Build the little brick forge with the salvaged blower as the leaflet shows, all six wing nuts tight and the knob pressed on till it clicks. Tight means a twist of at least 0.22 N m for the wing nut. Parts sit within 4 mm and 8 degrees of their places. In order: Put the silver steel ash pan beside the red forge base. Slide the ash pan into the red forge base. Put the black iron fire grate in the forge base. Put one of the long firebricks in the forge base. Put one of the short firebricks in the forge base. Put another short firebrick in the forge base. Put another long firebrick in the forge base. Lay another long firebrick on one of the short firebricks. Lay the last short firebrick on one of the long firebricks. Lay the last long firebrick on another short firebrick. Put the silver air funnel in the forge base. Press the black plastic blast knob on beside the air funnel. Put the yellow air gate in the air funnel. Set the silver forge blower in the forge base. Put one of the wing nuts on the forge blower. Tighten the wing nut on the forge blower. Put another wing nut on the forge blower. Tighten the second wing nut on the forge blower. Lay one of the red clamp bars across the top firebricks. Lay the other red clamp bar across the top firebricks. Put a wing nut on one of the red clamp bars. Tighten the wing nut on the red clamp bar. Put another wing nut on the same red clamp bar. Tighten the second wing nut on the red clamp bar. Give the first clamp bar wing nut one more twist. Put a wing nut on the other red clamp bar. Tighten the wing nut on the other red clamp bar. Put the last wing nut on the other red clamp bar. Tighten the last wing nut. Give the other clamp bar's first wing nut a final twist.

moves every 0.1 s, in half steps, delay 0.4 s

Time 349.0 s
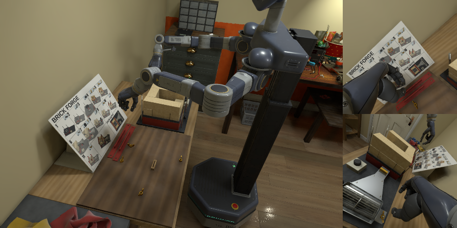C536 R492675590506600499479500402029t515517624i515577626m506544574r490541566l479539560e567620621 L461658468500600501595500470013t515467624i524440625m506439625r490460566l479461560e546599409

L502590500e493552516
L504570502500500502500e495540514
L504538502
hold
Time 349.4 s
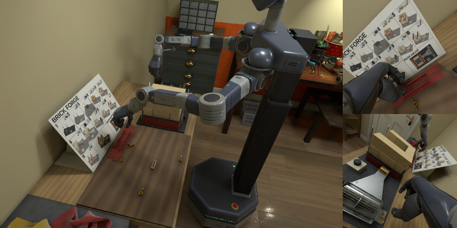C536 R491675590506600499479500402029t515517624i515577626m506544574r490541566l479539560e567620621 L456680462501600500598499478013t515467624i524440625m506439625r490460566l479461560e545609411

hold
L502498500
L502502500
L502516498500498500500
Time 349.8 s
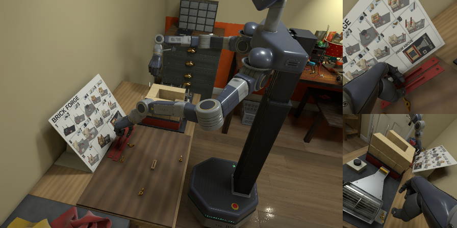C536 R491675590506600499479500402029t515517624i515577626m506544574r490541566l479539560e567620621 L456693463500600500598500478013t515467624i524440625m506439625r490460566l479461560e544618413

L502532496
L502534498
L502526500
L502514500
hold
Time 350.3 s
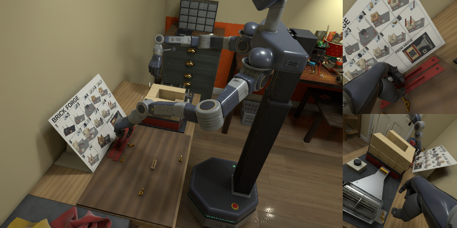C536 R492675590506600499479500402029t515517624i515577626m506544574r490541566l479539560e567620621 L456694462500600500598500479013t515467624i524440625m506439625r490460566l479461560e544619414

hold
hold
L504490502m500498501
L504474502e496480496
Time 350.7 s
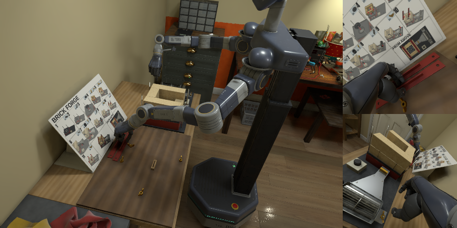C536 R492675590506600499479500402029t515517624i515577626m506544574r490541566l479539560e567620621 L456699462499600500598501479012t515467624i524440625m506440625r490460566l479461560e544622415

L502464500m500499500e494474496
L504466500
L504478502m500501500
hold
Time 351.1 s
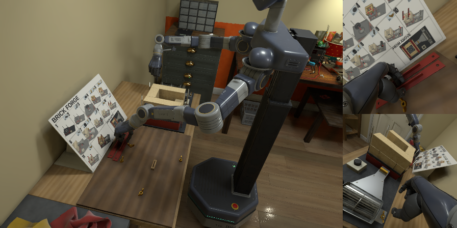C536 R492675590506600499479500402029t515517624i515577626m506544574r490541566l479539560e567620621 L456699462499600500598501479013t515467624i524440625m506439625r490460566l479461560e544622415

hold
hold
hold
hold
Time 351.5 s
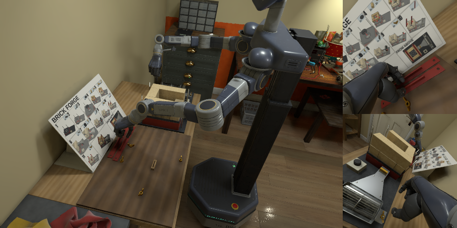C536 R492675590506600499479500402029t515517624i515577626m506544574r490541566l479539560e567620621 L456693462500600500598500479013t515467624i524440625m506439625r490460566l479461560e544618413

L504500502
hold
hold
hold
hold
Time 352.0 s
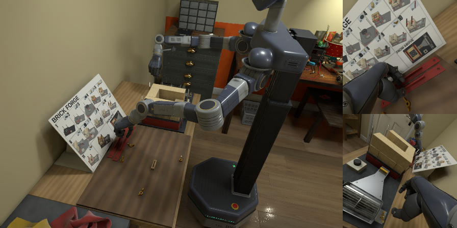C536 R491675590506600499479500402029t515517624i515577626m506544574r490541566l479539560e567620621 L456693462500600500598500479013t515467624i524440625m506439626r490460566l479461560e544618413

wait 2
L502514500
L502530500
L502534500
L502526500
L502512500
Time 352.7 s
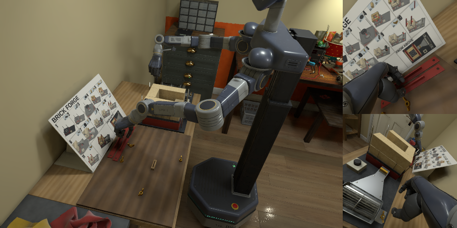C536 R491675590506600499479500402029t515517624i515577626m506544574r490541566l479539560e567620621 L456693462500600500598500479013t515467624i524440625m506439626r490460566l479461560e544618413

hold
Lm500498500
hold
hold
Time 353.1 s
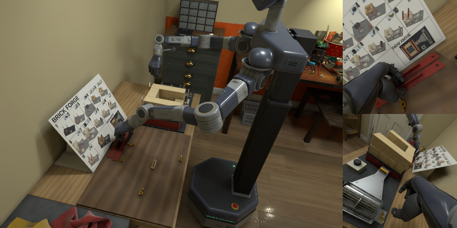C536 R492675590506600499479500402029t515517624i515577626m506544574r490541566l479539560e567620621 L456699462499600500598501479012t515467624i524440625m506441625r490460566l479461560e544622415

L504488500
L504472500
L502464502e496476496
L502468500
L504480500m500501500
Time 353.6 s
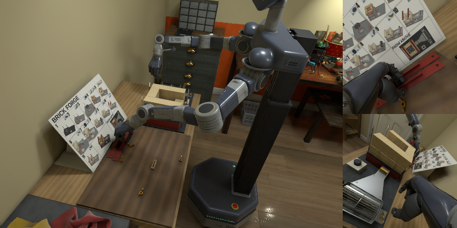C536 R492675590506600499479500402029t515517624i515577626m506544574r490541566l479539560e567620621 L456699462499600500598501479013t515467624i524440625m506440625r490460566l479461560e544622415

hold
hold
hold
hold
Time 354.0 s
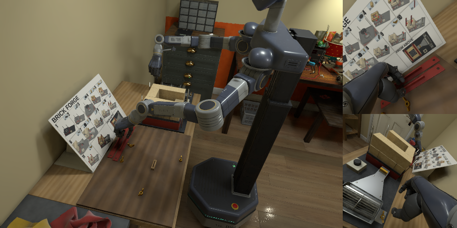C536 R491675590506600499479500402029t515517624i515577626m506544574r490541566l479539560e567620621 L456693462500600500598500479013t515467624i524440625m506439625r490460566l479461560e544618414

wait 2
L502516500
L502534500
L502536502500502500500
L502526502
L502514500500500500500
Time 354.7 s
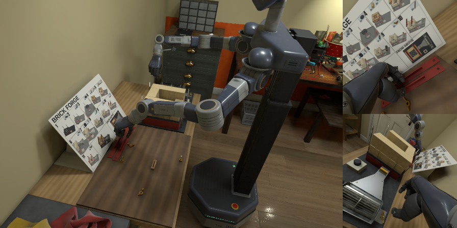C536 R491675590506600499479500402029t515517624i515577626m506544574r490541566l479539560e567620621 L456693462500600500598500479013t515467624i524440625m506439625r490460566l479461560e544618413

hold
Lm500498501
hold
L504504500
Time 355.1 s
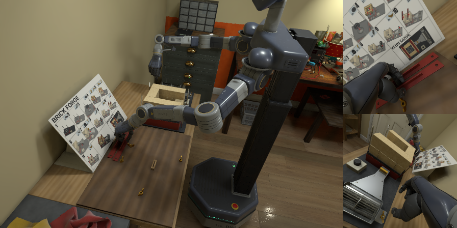C536 R491675590506600499479500402029t515517624i515577626m506544574r490541566l479539560e567620621 L456699462500600500598500478012t515467624i524440625m506440625r490460566l479461560e544622415

L504490500
L502474500m500498501e494480498
L502464500
L504468500m500501500
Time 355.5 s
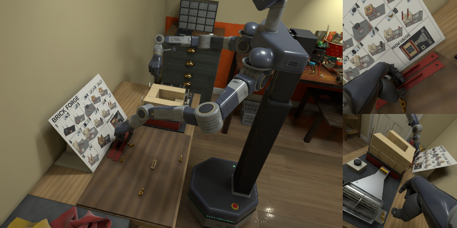C536 R492675590506600499479500402029t515517624i515577626m506544574r490541566l479539560e567620621 L456699462499600500598501479012t515467624i524440625m506440625r490460566l479461560e544622415

L504480502m500501500
L502492500
hold
hold
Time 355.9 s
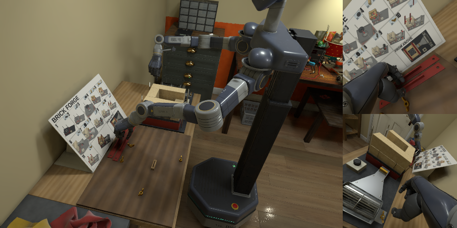C536 R491675590506600499479500402029t515517624i515577626m506544574r490541566l479539560e567620621 L456695462500600500598500479013t515467624i524440625m506438626r490460566l479461560e544619414

hold
hold
hold
L502516502
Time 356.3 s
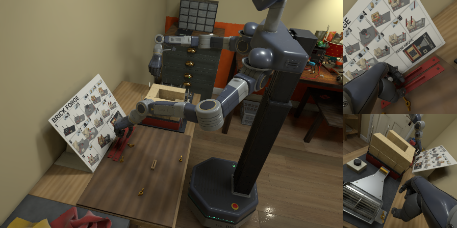C536 R491675590506600499479500402029t515517624i515577626m506544574r490541566l479539560e567620621 L456693462500600500598500479013t515467624i524440625m506439626r490460566l479461560e544618413

L504532502
L504534500
L502526500
L502512502
hold
L504506502m500498500
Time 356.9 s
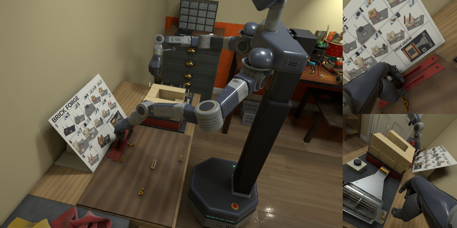C536 R492675590506600499479500402029t515517624i515577626m506544574r490541566l479539560e567620621 L456697462500600500598500479013t515467624i524440625m506439626r490460566l479461560e544620414

hold
L504504502m500498501
L504490500e496488500
L504474500
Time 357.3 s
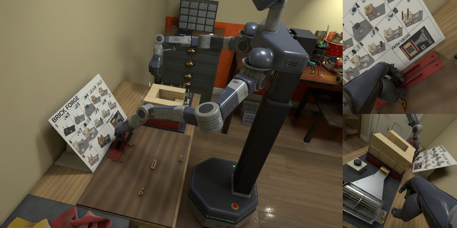C536 R492675590506600499479500402029t515517624i515577626m506544574r490541566l479539560e567620621 L456699462499600500598501479012t515467624i524440625m506440625r490460566l479461560e544622415

L502464502
L502466502
L504480500
hold
L502498500
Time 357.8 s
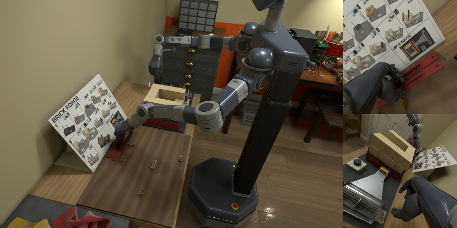C536 R491675590506600499479500402029t515517624i515577626m506544574r490541566l479539560e567620621 L456697462500600500598500479013t515467624i524440625m506439626r490460566l479461560e544620414

hold
hold
hold
L504498498503498512500
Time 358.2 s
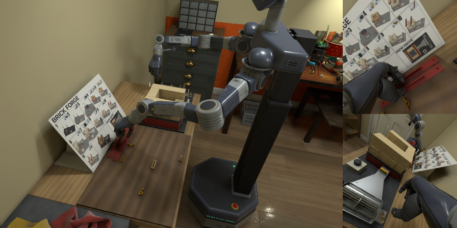C536 R492675590506600499479500402029t515517624i515577626m506544574r490541566l479539560e567620621 L457693462500600500598500479013t515467624i524440625m506439626r490460566l479461560e544618413

L506498498506498524500
L508500499506500528500m500501499
L508498501506500524500
L506498502505500514500e522524493
